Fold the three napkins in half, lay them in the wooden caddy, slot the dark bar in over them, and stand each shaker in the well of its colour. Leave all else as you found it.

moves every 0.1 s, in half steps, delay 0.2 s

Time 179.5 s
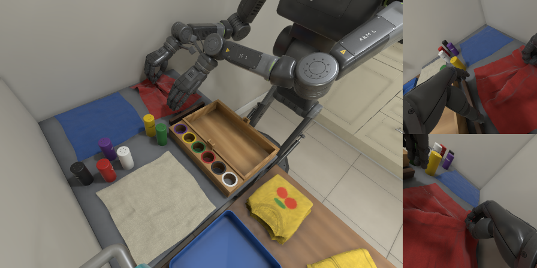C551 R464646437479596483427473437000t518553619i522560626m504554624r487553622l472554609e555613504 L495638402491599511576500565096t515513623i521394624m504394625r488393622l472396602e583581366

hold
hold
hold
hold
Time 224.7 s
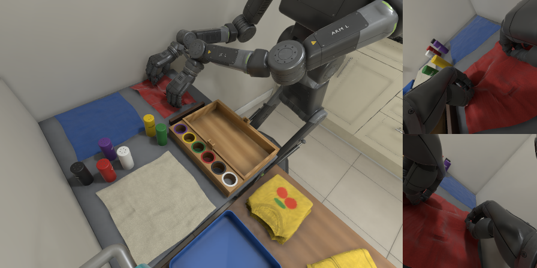C551 R464648437469591474430459441000t518553619i522560626m504554624r487553622l472554609e562615504 L489652412500600500576500565000t517451620i521439626m504444624r488446622l472444609e570583383

R503490499 L501490498
R503486499 L501484498i499520492
R503484499501500498500 L501478498e493488488
R504480500 L501476498501500498500e493486488
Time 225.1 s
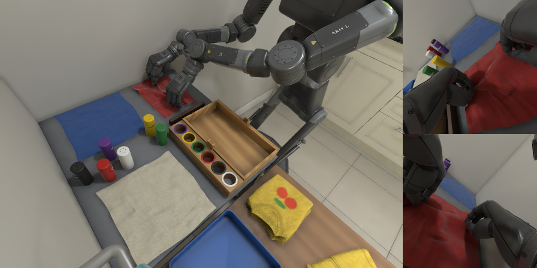C551 R465647437469591474430459441000t518553619i522560626m504554624r487553622l472554609e562615504 L489652412501600500576499565000t517451620i521439626m504444624r488446622l472444609e570583382

R506478499501500498500 L502474497e495488490
R507476500502500497500 L501470498502500497500
R506476502505500496500 L499468497
R504474500505500496500 L499468497504500498500l501501500
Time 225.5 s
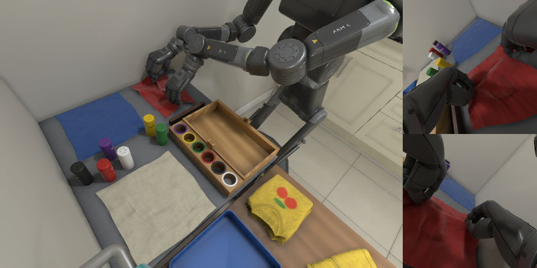C551 R465644437470592474430461441000t518553619i522560626m504554624r487553622l472554609e562615504 L488647411501600501576498565000t518451620i523439626m504444624r488446622l472444609e569581380

R504476500503500495500 L501470498504500498500
R506476502502498494500 L501470498506500499500
R506478502503498492500 L501470498507500497500
R506478499503498492500 L500474496507500497500
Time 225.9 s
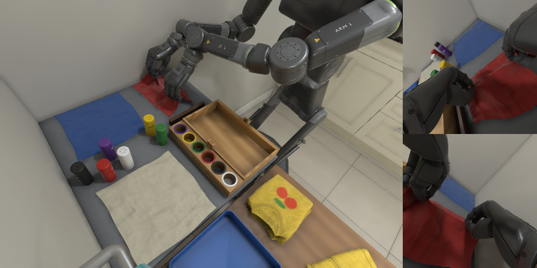C551 R466640437473594477429465440000t518553619i522560626m504554624r487553622l472554609e561615504 L488641411503600503576495565000t518451620i523439626m504444624r488446622l473445609e568579378

R506482499502500494500 L501476498507500497500
R504486500502500494500 L502482497506500499500e495486490
R504488500 L501484498506500499500e495484490
R503490499502498497500 Le494488494
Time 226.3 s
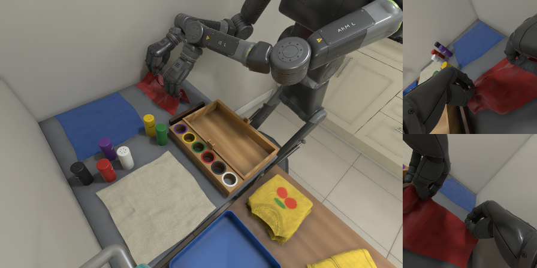C551 R467637438478595478428469439000t518553619i522560626m504554624r487553622l472554609e559614504 L488637411505600508576491565000t518451620i523439626m504444624r488446622l473445609e568577375

hold
R503496499500500500500
hold
hold
